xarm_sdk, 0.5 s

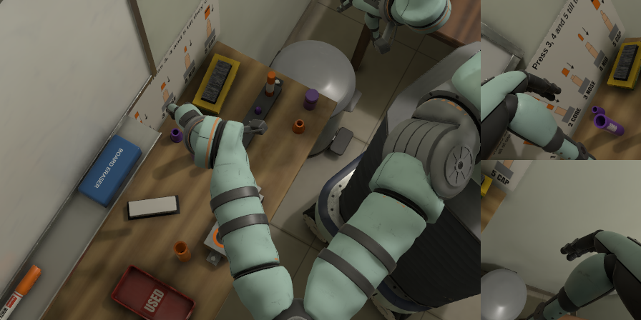R 340 47 161, 0 0 -100, 100 0 0, 81, tips 13 -10 103, 18 89 104, 3 90 105. L 348 438 196, 0 0 -100, -100 0 0, 81, tips 13 10 103, 18 -89 104, 3 -90 105. Base. Camera -2 614 1234, 24 -19 -95, -62 -78 0
right.set_servo_cartesian([340.3, 47.0, 161.4, -179.8, 0.0, 90.0])
right.set_gripper_position(850)
right.move_thumb(12.6, -10.3, 103.3)
right.move_index(17.8, 89.0, 104.3)
right.move_middle(3.4, 89.6, 105.3)
left.set_servo_cartesian([348.1, 438.4, 196.3, 179.9, -0.1, -90.0])
left.set_gripper_position(850)
left.move_thumb(12.7, 10.4, 103.3)
left.move_index(17.8, -89.0, 104.3)
left.move_middle(3.4, -89.5, 105.3)
base.move(0.0, 0.0, 0.0)

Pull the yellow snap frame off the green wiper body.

right.set_servo_cartesian([339.9, 47.5, 161.6, -179.8, 0.1, 90.0])
left.set_servo_cartesian([360.4, 424.0, 195.7, 179.8, -0.1, -90.9])
base.move(-4.5, 7.7, 0.8)
